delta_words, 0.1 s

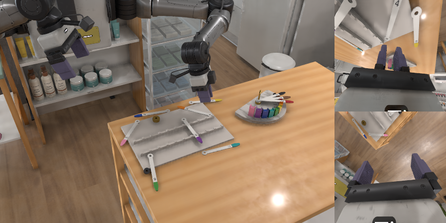R -242 432 725, 34 94 -2, -14 3 -99, 94. L 136 687 918, 27 95 -12, 31 3 95, 20. Base. Camera 768, 0 64 77, 100 0 0

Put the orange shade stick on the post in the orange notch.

R right 0 L left 6 down 1 near 1 tipaway 1 cw 4 tipright 1 B500500500
